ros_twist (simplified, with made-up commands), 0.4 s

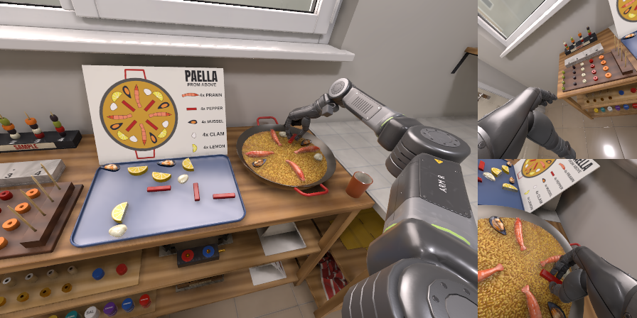R 489 -652 71, 1 0 -100, 94 35 0, 10, tips 15 33 124, 24 58 125, 6 57 125, -10 43 56, -22 41 51. L 443 398 241, 0 0 -100, -100 0 0, 96, tips 15 12 123, 21 -106 124, 4 -106 125, -13 -107 122, -28 -104 102. Base. Head -39 34. Camera 138 -57 483, 56 -52 -65, -62 -78 9

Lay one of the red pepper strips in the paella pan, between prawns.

right_twist: {linear: {x: 0.004, y: 0.002, z: -0.060}, angular: {x: 0.01, y: 0.02, z: 0.02}}
right_gripper: {position: 0.000}
right_thumb: {thumb_x: 0.000, thumb_y: 0.000, thumb_z: 0.000}
right_index: {index_x: 0.000, index_y: 0.000, index_z: 0.000}
right_middle: {middle_x: 0.000, middle_y: 0.000, middle_z: 0.000}
right_ring: {ring_x: 0.000, ring_y: 0.000, ring_z: 0.000}
right_little: {little_x: 0.000, little_y: 0.000, little_z: 0.000}
left_twist: {linear: {x: 0.000, y: 0.000, z: 0.000}, angular: {x: 0.00, y: 0.00, z: 0.00}}
left_gripper: {position: 0.096}
left_thumb: {thumb_x: 0.000, thumb_y: 0.000, thumb_z: 0.000}
left_index: {index_x: 0.000, index_y: 0.000, index_z: 0.000}
left_middle: {middle_x: 0.000, middle_y: 0.000, middle_z: 0.000}
left_ring: {ring_x: 0.000, ring_y: 0.000, ring_z: 0.000}
left_little: {little_x: 0.000, little_y: 0.000, little_z: 0.000}
cmd_vel: {linear: {x: 0.000, y: 0.000}, angular: {z: 0.000}}
head: {pan: 0.00, tilt: 0.00}
